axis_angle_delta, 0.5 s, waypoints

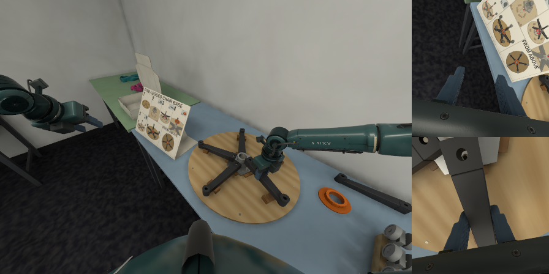R 451 -252 79, 1 0 -100, 38 -93 1, 32. L 512 379 307, 61 0 -79, 19 -97 15, 48. Base. Camera 115 -3 580, 77 -3 -64, -4 -100 0

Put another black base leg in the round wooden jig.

right position: 0.0 0.1 -0.3; rotation: -0.22 0.97 -0.11 0.4; gripper: 0.0
left position: 0.0 0.0 0.0
base: 0.0 0.0 0.0
